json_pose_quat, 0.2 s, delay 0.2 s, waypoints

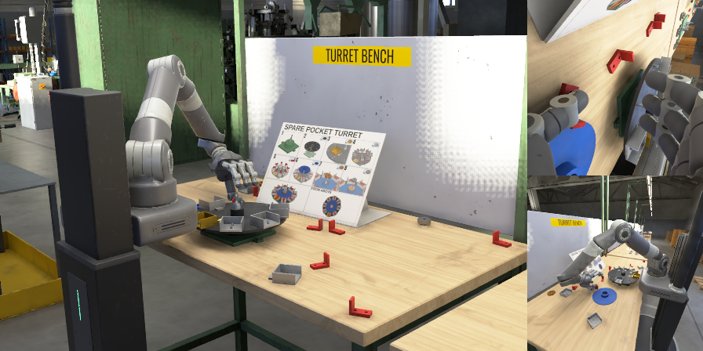R 493 152 923, -18 -85 -49, -10 -48 87, 65, tips 0 -45 176, 30 43 178, 0 44 178, -30 44 178. Base. Camera -743 -1428 1450, 63 74 -23, 76 -65 -3
{"arm": {"position": [0.493, 0.152, 0.923], "rotation": [0.500, 0.860, -0.089, -0.054], "gripper": 0.065, "thumb": [0.000, -0.045, 0.176], "index": [0.030, 0.043, 0.178], "middle": [0.000, 0.044, 0.178], "ring": [-0.030, 0.044, 0.178]}, "base": [0.000, 0.000, 0.000]}

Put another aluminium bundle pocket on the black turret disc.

{"arm": {"position": [0.495, 0.155, 0.927], "rotation": [0.499, 0.861, -0.086, -0.052], "gripper": 0.073, "thumb": [0.000, -0.053, 0.176], "index": [0.030, 0.043, 0.177], "middle": [0.000, 0.043, 0.178]}}
